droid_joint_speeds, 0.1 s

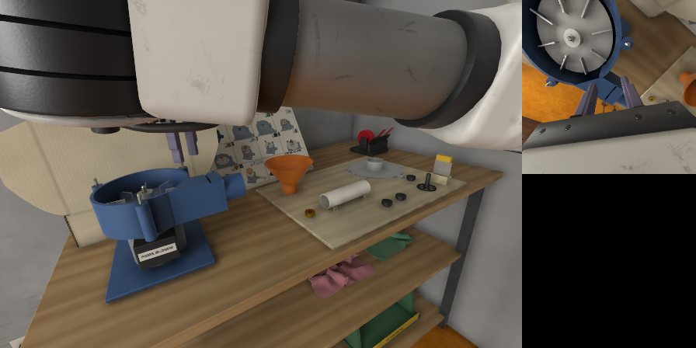R joints -77 100 80 95 -101 -99 -64, 696 252 233, 0 0 -100, 70 -72 -1, 42. Torso joints 647. Base. Camera 186 326 362, 84 -40 -36, -46 -88 -9

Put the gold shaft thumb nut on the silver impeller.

[0.09, 0.02, -0.04, 0.53, -0.11, 0.06, -0.58, 0.61, -0.003, 0.000, 0.000, 0.00]
